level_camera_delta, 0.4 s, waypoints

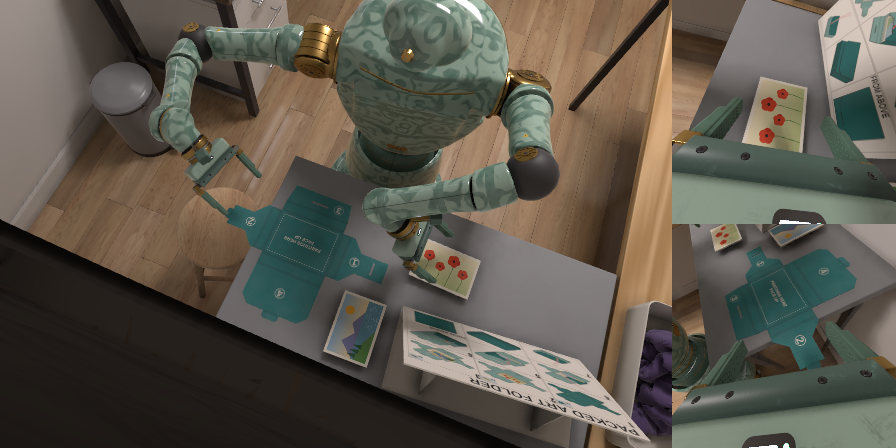R -216 972 435, 61 65 -45, -60 0 -80, 110. L 250 991 285, 70 64 -32, -41 0 -91, 110. Base. Camera 1075, 1 94 34, 100 -1 0

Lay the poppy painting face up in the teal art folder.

R500501500 L525558491 B500500500
